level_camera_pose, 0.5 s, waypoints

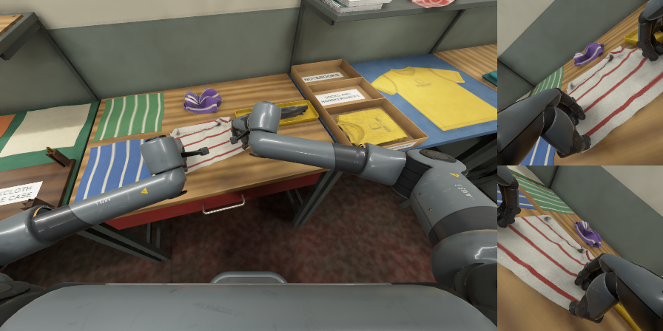R -27 508 462, -3 100 5, -46 -5 88, 29, tips 16 24 123, 26 69 125, 6 70 124, -13 40 67. L -217 509 367, -1 100 5, 40 5 -91, 28, tips 16 -25 123, 26 -69 124, 6 -69 124, -13 -40 67. Base. Head 0 55. Camera 1306, 0 82 58, 100 0 0
R493627366497600505454495588029t500500500i500500500m500500500r500500500 L446627342499600505540505409028t500500500i500500500m500500500r500500500 B500500500 E500500

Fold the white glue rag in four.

R493628366496600507454492588018t501506501i500493500m500493501 L446628342498600506540507409001t503479496i499511498m500511497r500500494 E501500
